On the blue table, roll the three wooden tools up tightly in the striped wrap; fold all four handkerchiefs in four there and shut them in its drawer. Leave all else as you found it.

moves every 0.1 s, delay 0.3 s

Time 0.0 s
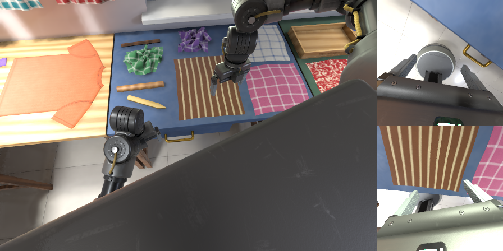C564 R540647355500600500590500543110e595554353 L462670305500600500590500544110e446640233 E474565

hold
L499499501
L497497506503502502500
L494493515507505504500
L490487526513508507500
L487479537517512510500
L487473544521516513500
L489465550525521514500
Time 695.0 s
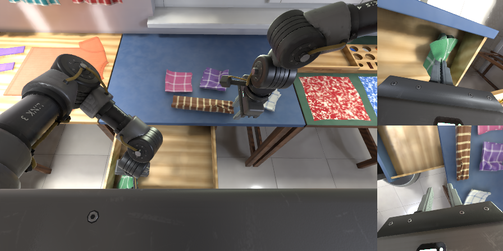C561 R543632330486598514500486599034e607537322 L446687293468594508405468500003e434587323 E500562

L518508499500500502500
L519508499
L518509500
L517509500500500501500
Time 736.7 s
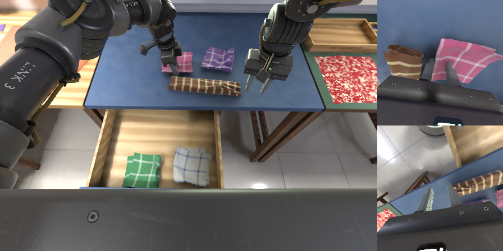C561 R555617340500600500403500525035e607523319 L491645388519598505499495600029e453555330 E500562

L500501502
L500501502500500500495
L500501502
R500500500 L500501502500500500496
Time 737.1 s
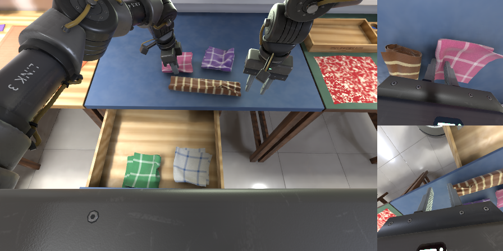C561 R555617340500600500403500525035e607523319 L491645389519598505500495600020e455556329 E500562

L500501502
L500501502500500500496
L500501503
L500501503
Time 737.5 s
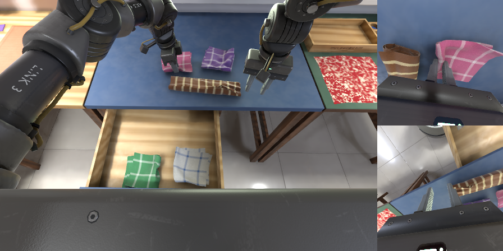C561 R555617340500600500403500525035e607523319 L491645390519598505500495600012e456556329 E500562

hold
L500501501500500500496
L500501501500500500504
hold
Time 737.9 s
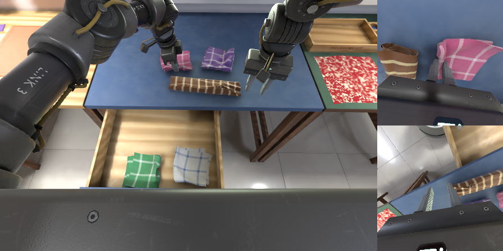C561 R555617340500600500403500525035e607523319 L491645391519598505500495600011e458557329 E500562

L500501500
hold
hold
hold
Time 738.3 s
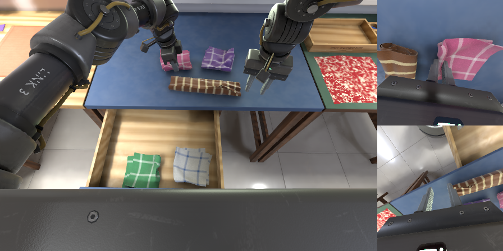C561 R555617340500600500403500525035e607523319 L491645392519598505500495600010e459558328 E500562

hold
hold
L500500500
hold
L500499500
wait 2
L500499500
L500498500
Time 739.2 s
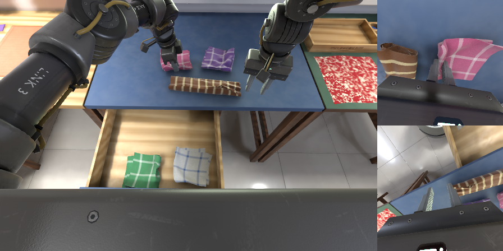C561 R555617340500600500403500525035e607523319 L491645391519598505500495600010e458557328 E500562

L500493501
L499488501
L499485502
L500484501
L500479502
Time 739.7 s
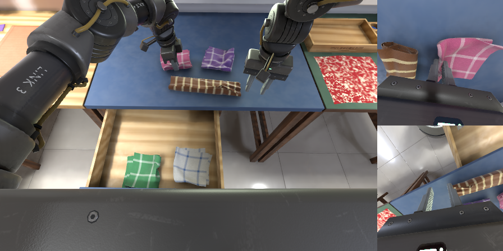C561 R555617340500600500403500525035e607523319 L491643392519598505500495600010e458556329 E500562

L500474504
L500471505
L500473503499500500500
L500481502
